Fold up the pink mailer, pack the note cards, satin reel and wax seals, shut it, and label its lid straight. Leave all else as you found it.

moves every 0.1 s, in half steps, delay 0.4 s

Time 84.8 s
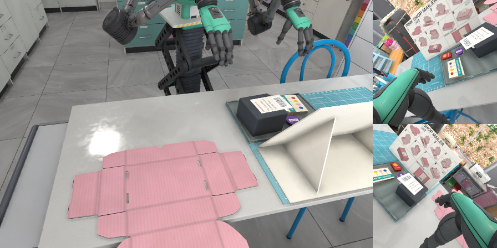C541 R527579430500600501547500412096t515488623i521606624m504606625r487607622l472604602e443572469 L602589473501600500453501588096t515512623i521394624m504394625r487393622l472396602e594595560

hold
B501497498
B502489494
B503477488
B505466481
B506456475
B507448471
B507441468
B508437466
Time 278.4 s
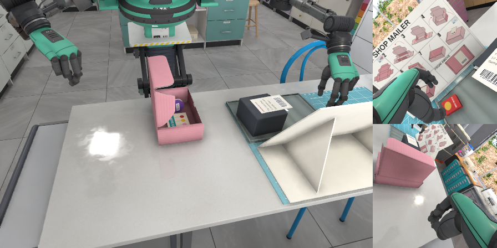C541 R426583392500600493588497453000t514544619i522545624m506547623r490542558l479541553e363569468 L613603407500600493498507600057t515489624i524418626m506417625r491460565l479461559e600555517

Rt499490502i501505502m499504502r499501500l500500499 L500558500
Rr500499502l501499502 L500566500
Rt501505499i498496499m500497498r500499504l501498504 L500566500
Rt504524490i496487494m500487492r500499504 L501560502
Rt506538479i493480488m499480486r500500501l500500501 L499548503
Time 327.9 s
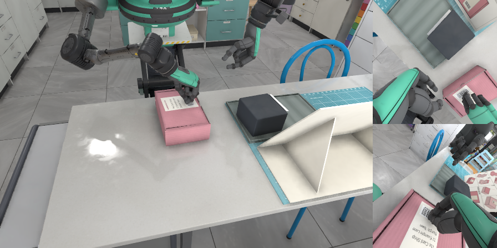C541 R502614416501600501597499523000t515548622i523548624m506547623r490542558l478541553e410588448 L537587434417553483448415490010t515471625i515435626m507457574r490460566l479461559e600550516

R499504498t502517491i498491496m499492496r500501498l500501498
R499500498t501510494i500494498m499496498r500501498
R501494497t501507495i500495498m500498499r499501498l500501498
R500490500t500498499i500500501m502503501r499501498
R498486501t499495501i500502501m501503502r499500500l500500501
R498482501t498496501r500499503l501498503
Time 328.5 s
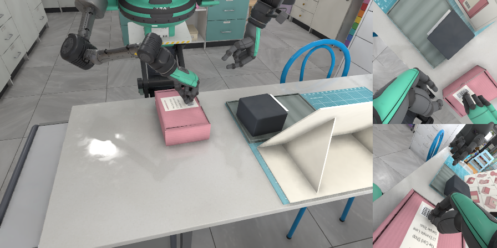C541 R502614416501600501597499523000t514548622i523549625m504547624r490543555l478542550e410588448 L537587434417553483448415490010t515471625i515435626m507457574r490460566l479461559e600550516

R500474500m500503502r500498505l502498504
R493466500t498496501i500501500r500499502l501499501
R476458495t498490502i501505501m500509502r500500502l500500501
R453454488t498484502i502511501m499515502r500498506l500499504
R429456482t498482502i501515502m499517502r500499505l501498507
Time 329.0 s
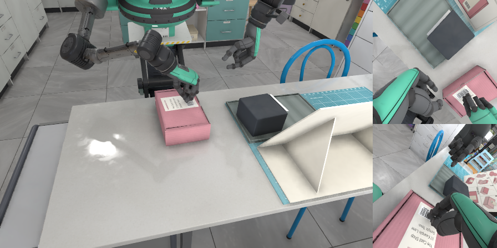C541 R502612416501600501597499523000t515546621i526551626m504548624r489543555l477542550e410587448 L537587434417553483448415490010t515471625i515435626m507457574r490460566l479461559e600550516

R411460479t500489500i500511500m501510500l501498506
R400464476t500495501i498504499r500500502l501499504
R397464475i498500498r500500502e433476509
R394464474t501501501m501500500
R413470479r500500502
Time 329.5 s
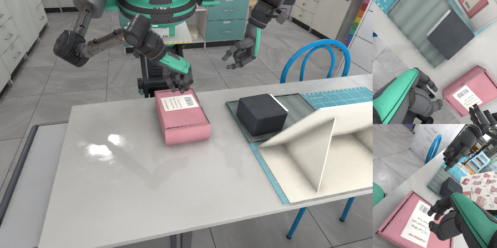C541 R493601414501600500597499523014t513532623i527561627m504561626r490541562l478540556e405583446 L537587434417553483448415490010t515471625i515435626m507457574r490460566l479461559e600550516

R454486490i499500500
R487498498m500499499
R500500500t501501500i499499499
hold
Ri500499500m501500500
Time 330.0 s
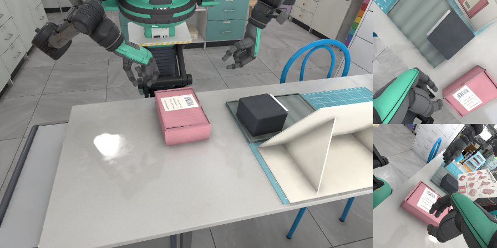C541 R466591408502600500597498523022t514528624i525565626m506565626r490541565l479539559e388578450 L537587434417553483448415490010t515471625i515435626m507457574r490460566l479461559e600550516

hold
hold
hold
hold
hold
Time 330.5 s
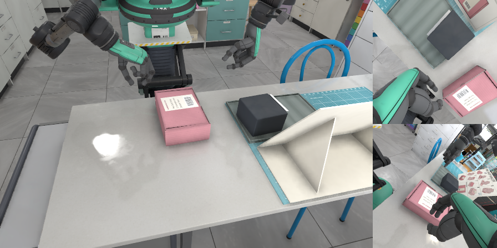C541 R465591407501600501597499523020t515529624i524564625m506564625r490541566l479539560e388578450 L537587434417553483448415490010t515471625i515435626m507457574r490460566l479461559e600550516

hold
hold
hold
hold
hold
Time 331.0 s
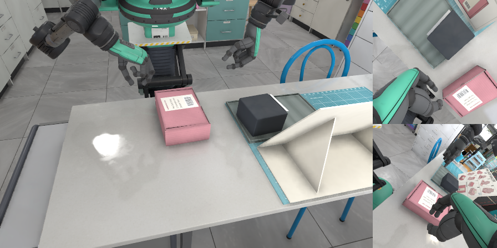C541 R466591407501600501597499523020t515529624i524564626m507565625r490541566l479539560e388578450 L537587434417553483448415490010t515471625i515435626m507457574r490460566l479461559e600550516

done
